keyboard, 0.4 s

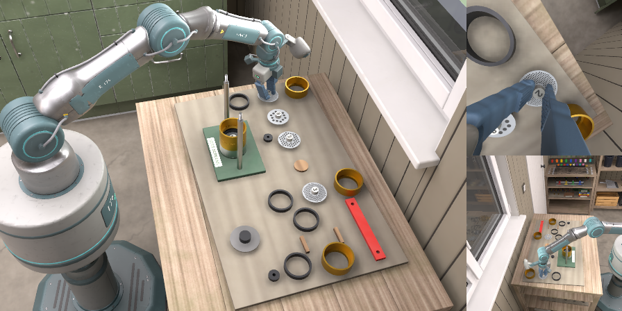R 128 1148 1254, 9 99 10, 65 -14 75, 19. Base. Camera 1182, 0 77 64, 100 0 0

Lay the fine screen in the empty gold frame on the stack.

> a1 r10 s2 x10
